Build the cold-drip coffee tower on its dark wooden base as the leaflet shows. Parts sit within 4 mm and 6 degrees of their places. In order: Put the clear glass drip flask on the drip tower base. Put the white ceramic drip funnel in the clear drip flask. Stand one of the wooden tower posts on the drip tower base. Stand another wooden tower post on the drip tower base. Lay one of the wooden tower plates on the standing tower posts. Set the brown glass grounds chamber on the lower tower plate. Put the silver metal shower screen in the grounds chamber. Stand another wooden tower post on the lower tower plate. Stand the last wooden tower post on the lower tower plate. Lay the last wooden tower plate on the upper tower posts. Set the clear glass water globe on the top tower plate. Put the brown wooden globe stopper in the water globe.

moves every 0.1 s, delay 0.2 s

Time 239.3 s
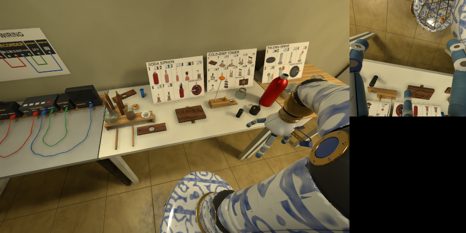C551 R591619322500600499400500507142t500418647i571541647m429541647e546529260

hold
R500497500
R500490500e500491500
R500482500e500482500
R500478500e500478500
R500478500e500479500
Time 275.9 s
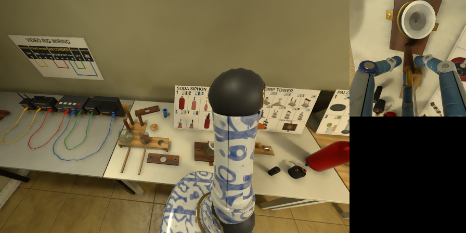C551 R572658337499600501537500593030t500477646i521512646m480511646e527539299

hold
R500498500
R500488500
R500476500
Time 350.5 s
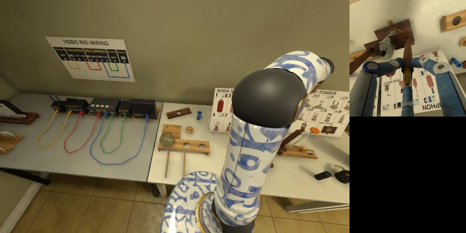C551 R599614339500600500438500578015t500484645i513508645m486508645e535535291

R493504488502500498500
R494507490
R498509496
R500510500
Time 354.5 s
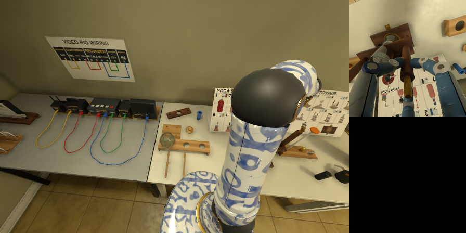C551 R597625335498600500438499578015t500484645i512506644m487510645e535535291

hold
hold
hold
hold
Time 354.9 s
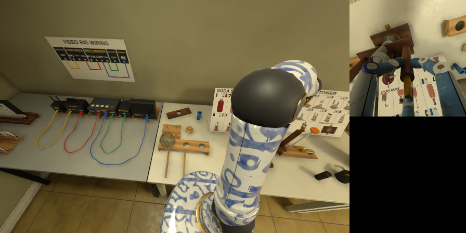C551 R597625335498600500438499578015t500484645i512506644m487510645e535535291

hold
R501502500
R502504501
R502505501
R500505500
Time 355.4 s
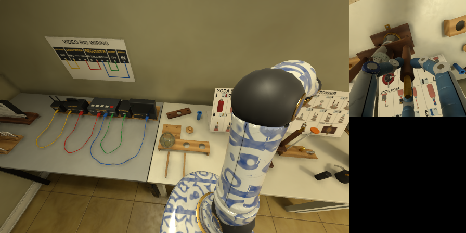C551 R597626335498600500438499578015t500484645i512506644m487510645e535535291

hold
hold
hold
hold
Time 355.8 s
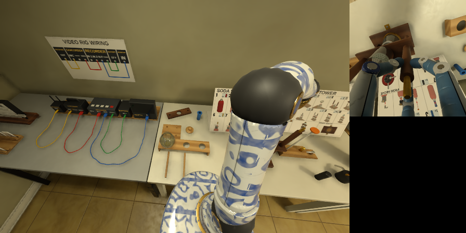C551 R597627335498600500438499578015t500484645i512506644m487510645e535535292

hold
Rt500515492i483491490m518487489
R501500500t500505498i495497498m506496498
R501499500t500499500i501500500m499500500
R500499500t500499500i501501500m499501500
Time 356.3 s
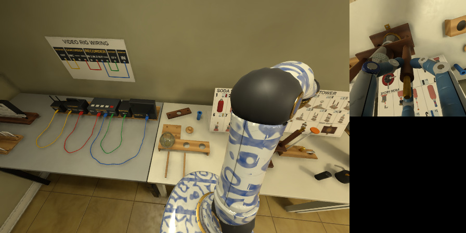C551 R597627335498600500438499578015t500484645i512506644m487510645e535535292

Rt500499499i501501499m499501499
R500497500t500498499i501501499m499501499
R500487500t500493500i506504501m494503500
R500476500t500487501i513508502m488505501
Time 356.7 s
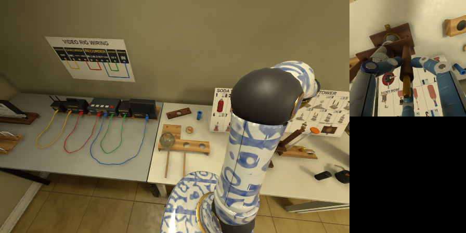C551 R597627335498600500438499578020t500481646i514508644m484511646e535535292

R500469500t500483501i517510502m484508501
R500467500t500482501i518511502m482509501
R499465500499499500500t500482500i518510501m483509501e500496489
R497463503499498500500t500482500i518510501m483509501e500497491
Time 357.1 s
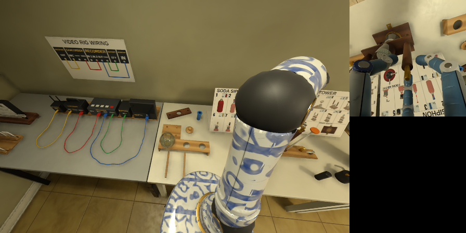C551 R597617335499600500438499578044t500469646i525514645m474516646e536533287

R486468513500495500500t500487500i513508500m488507500e498498495
R475478523500492501500e493500500
R467500529500491501500e489503508
R465520532500492500500
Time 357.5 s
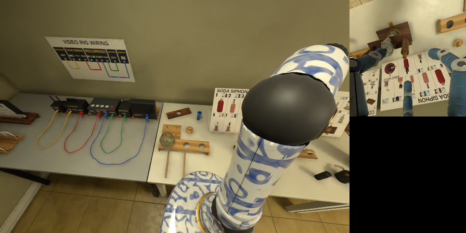C550 R594603338499600500435500576089t500447647i545526647m455526647e536532283

R466528532500492500500i501500500m499500500
R466529531500492500500
R466530531501493500500
R466531531501493500500e483513521
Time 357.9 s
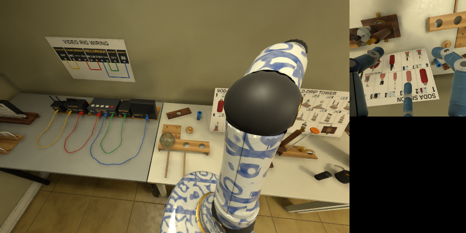C551 R580608351499600499425500566095t500444647i548528647m452528647e530534288

R466530531501493501500e482515523
R465530532501493501500
R465530532501492500500
R466530531501492500500
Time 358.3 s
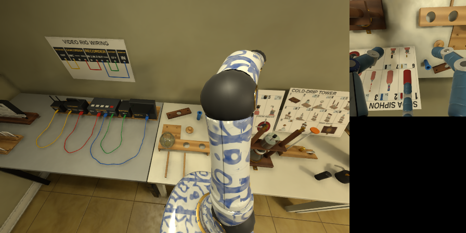C551 R564621364499600499419500558095t500444647i548528647m452528647e522540298

R466531531501493500500
R466531531501493500500
R466530532501492501500e486525522
R466530532502492501500
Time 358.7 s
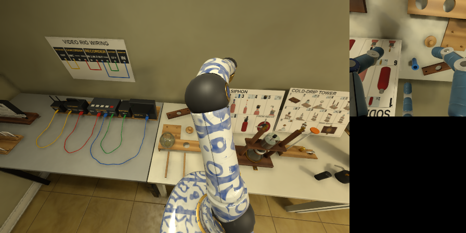C551 R549635377500600498412501548095t500444647i548528647m452528647e516548308

R466530532502493500500
R466530531501493500500
R466531531501492501500
R466531532502493501500
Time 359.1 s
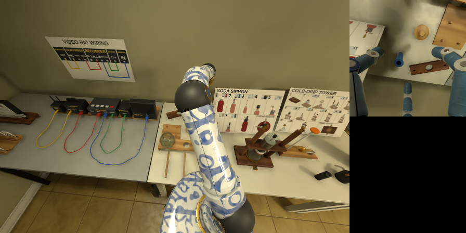C551 R534648391500600499408501538095t500444647i548528647m452528647e510560318

R466530532502493500500e494538521
R466530531501493500500e496543521
R468531531501493501500e502546521
R471531528502494501500
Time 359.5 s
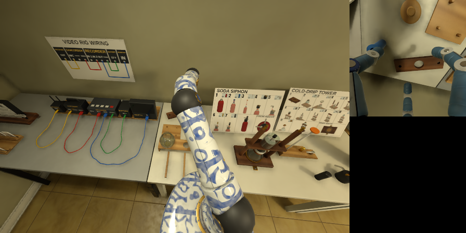C551 R518662404501600499404501527095t500444647i548528647m452528647e507576327

R481529518502496501500
R491523508501498501500
R498513503501499501500
hold
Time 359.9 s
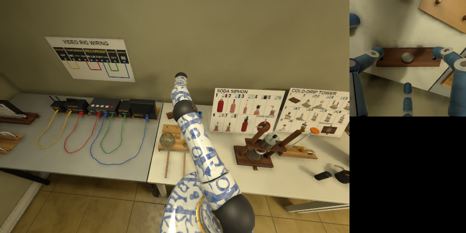C551 R506676415501600499402501519095t500444647i548528647m452528647e509595335

hold
hold
R501508501
R502517501
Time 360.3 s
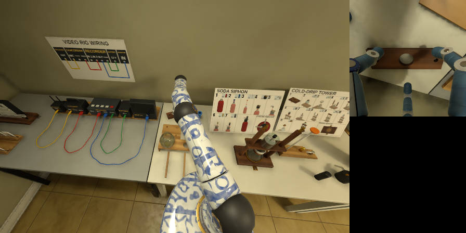C551 R505679415500600500402500518095t500444647i548528647m452528647e509598336

R503522501
R503522501
R501519501
R500515500
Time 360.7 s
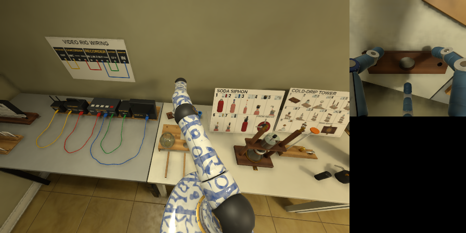C551 R506685416500600500402500518095t500444647i548528647m452528647e510601337

R500508500
hold
hold
Rt500505500i494497501m505497500
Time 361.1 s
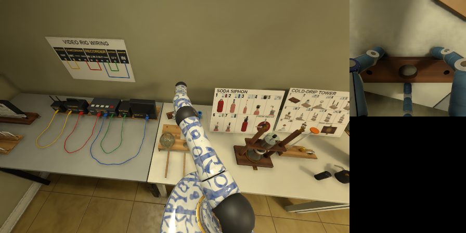C550 R506691416500600500402500518095t500444647i548528646m451528647e511605338

Rt500511500i490494500m510495500
Rt500511500i489494500m510494500
Rt500510500i489494500m510494500
Rt500511500i490494500m499500500
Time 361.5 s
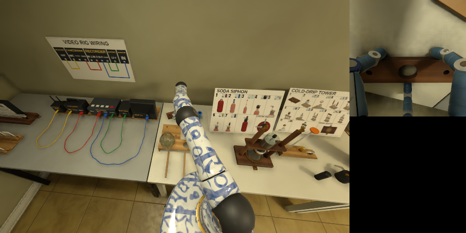C550 R506691416499600500402500518085t500450647i545526646m456525647e511605338

Rt500502499i497498500m504497499
Rt500502499i496498500m506496499
Rt500503499i494497500m512493499
R501502500i494499500m510495500
R501500500
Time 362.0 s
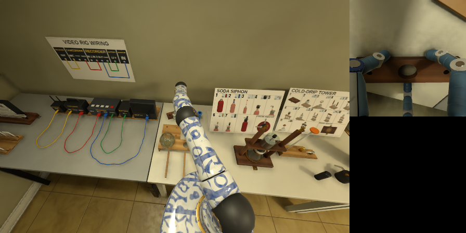C550 R506691416500600500402500518076t500455646i539522646m458524646e511605338

R500499500i493499500m509495499
hold
hold
hold
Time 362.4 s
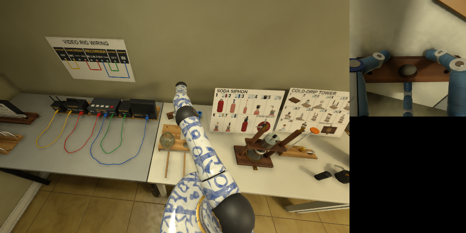C551 R506691416499600500402500518074t500456646i539521646m459524647e511605338

hold
Ri494501499
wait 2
R500488500
R501475499
R501462499500501500500
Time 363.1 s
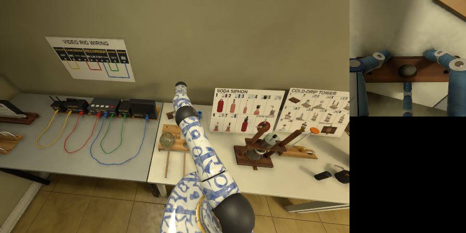C551 R506690416500600500402500518074t500456646i538521646m459524647e511605338

R502452498500503500500
R505447495500504500500e495469490
R509448490500503499500
R514451485499503499500
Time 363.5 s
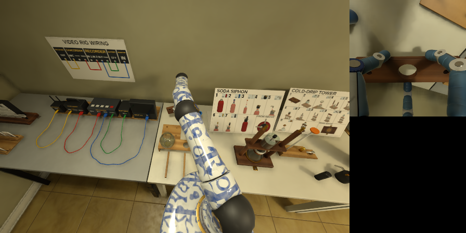C551 R507672415500600500402499521074t500456646i538521646m459524647e510594336

R520454480499504500500
R526459474499504500500
R530465469499504500500
R533472466499504499500
